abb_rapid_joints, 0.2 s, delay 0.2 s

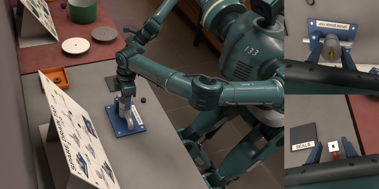R joints 40 95 -66 128 -140 39 59, 418 -390 824, 65 1 -76, 1 -100 0, 52. L joints 96 -5 -101 61 -79 83 -121, 500 -75 877, -1 0 -100, 10 100 0, 48. Torso joints 312. Base. Camera 776 726 1715, -28 -67 -68, -94 34 6
T_ROB_R: MoveAbsJ [40.2,95.4,-65.8,128.0,-139.6,38.6,58.7], vmax, fine, tool0;
T_ROB_R: g_MoveTo 52.2;
T_ROB_L: MoveAbsJ [96.2,-4.5,-101.0,61.3,-78.8,83.4,-121.1], vmax, fine, tool0;
T_ROB_L: g_MoveTo 47.7;
Set_torso [312.4];
Set_base [0.0,0.0,0.0];

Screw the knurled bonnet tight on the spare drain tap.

T_ROB_R: MoveAbsJ [39.0,94.4,-67.5,127.2,-143.9,37.4,61.6], vmax, fine, tool0;
T_ROB_L: MoveAbsJ [96.2,-4.6,-100.9,61.1,-78.8,83.5,-121.8], vmax, fine, tool0;
T_ROB_L: g_MoveTo 63.0;
Set_base [0.0,-0.2,0.0];
